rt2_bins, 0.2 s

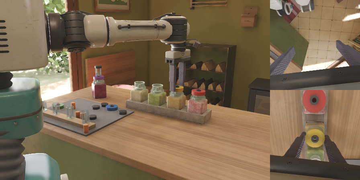R 317 -715 132, -1 -1 -100, -47 88 0, 57. L 316 198 289, 0 0 -100, 0 100 0, 128. Base. Camera -701 -144 439, 91 -33 -27, -34 -94 0

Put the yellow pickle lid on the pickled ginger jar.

0 128 127 128 130 128 50 112 128 128 128 128 128 128 0 128 128 128
